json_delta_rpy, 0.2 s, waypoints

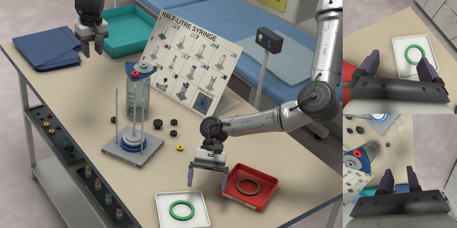R 614 -237 323, 0 0 -100, 99 -15 0, 33. L 554 277 83, 60 51 -62, 64 -77 -1, 90. Base. Camera 1433 1037 1191, -55 -59 -59, -76 65 6

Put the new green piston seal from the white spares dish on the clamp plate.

{"right": {"position": {"x": -0.3, "y": -0.2, "z": -0.4}}, "left": {"position": {"x": 47.5, "y": -15.2, "z": -5.8}, "rotation": {"roll": -1.5, "pitch": 0.6, "yaw": -5.0}}, "base": {"forward": 0.0, "left": 0.1, "turn_left": 0.0}}
